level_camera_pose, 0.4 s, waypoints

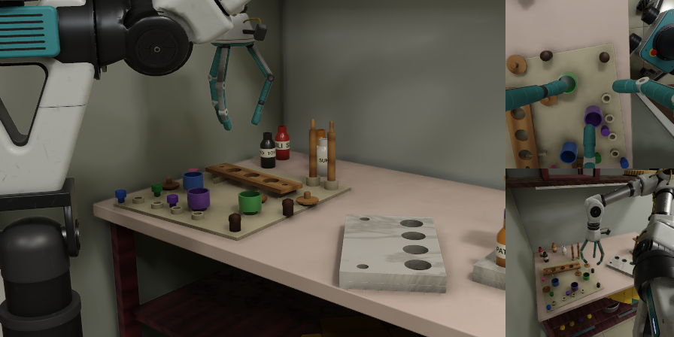R -41 250 1293, 0 100 0, -98 0 -18, 63, tips 0 -38 200, 33 19 200, -33 19 200. Base. Camera 467, -1 26 97, 100 3 0
R490563573500600500402500482063t500500500i500500500m500500500 B500500500

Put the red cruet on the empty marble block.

R497578606471596505405472484063
